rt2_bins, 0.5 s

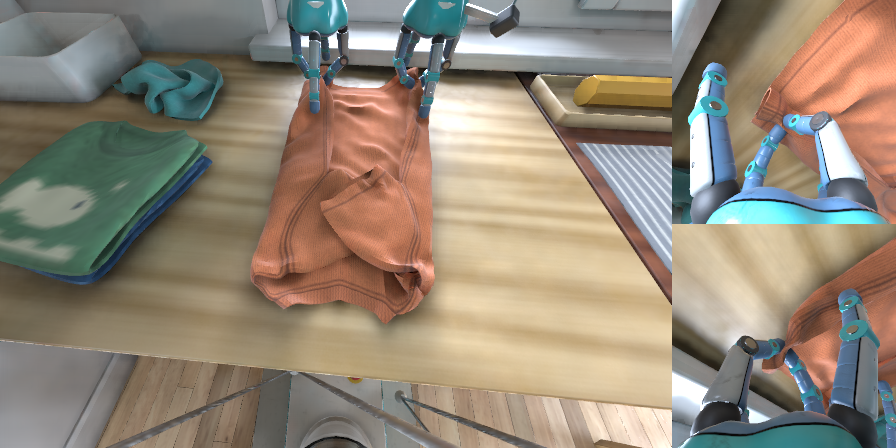R 567 -129 37, 4 6 -100, -4 100 5, 0, tips 0 -8 120, 76 0 122, 0 4 118, -75 0 122. L 587 27 35, 7 0 -100, -9 -100 -1, 0, tips 0 8 120, 78 0 121, 0 -5 119, -79 0 121. Base. Head 0 56. Camera 148 0 240, 56 0 -83, 0 -100 0

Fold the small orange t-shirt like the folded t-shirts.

0 128 129 129 129 128 130 254 128 128 128 128 128 128 128 128 128 128 128 128 128 128 129 127 128 129 255 128 128 128 128 128 128 128 128 128 130 128 129 128 128 128 128 128
